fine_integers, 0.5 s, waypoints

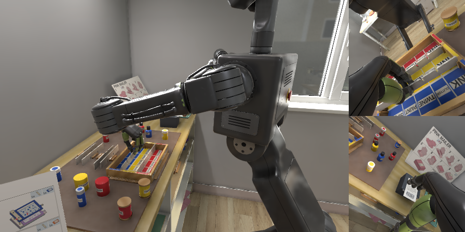R 402 -303 1050, -1 0 -100, 92 40 -1, 96, tips 15 -12 123, 21 106 124, 4 106 125, -13 107 122, -28 104 102. L 451 158 865, -3 -4 -100, 92 39 -4, 0, tips 15 -40 124, 23 -53 125, 6 -53 125, -11 -42 56, -22 -42 51. Base. Camera -160 684 1301, 56 -76 -33, -80 -60 0
40209,-30258,104973,-17147,-26253,145,9600,1495,-1205,12306,2110,10565,12424,396,10633,12532,-1253,10668,12163,-2814,10436,10223,45145,15838,86546,-17332,-26187,742,0,1489,-4043,12372,2282,-5302,12542,570,-5309,12450,-1051,-4243,5596,-2213,-4194,5113,0,0,0

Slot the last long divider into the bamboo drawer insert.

40216,-30214,104989,-17143,-26255,156,9600,1492,-1200,12307,2112,10562,12425,393,10631,12533,-1256,10666,12164,-2816,10434,10224,45225,15740,85222,-17191,-26009,411,0,1745,-5779,11701,2133,-4359,12140,527,-4579,12083,-1070,-4262,5559,-2173,-4198,5125,0,4,1
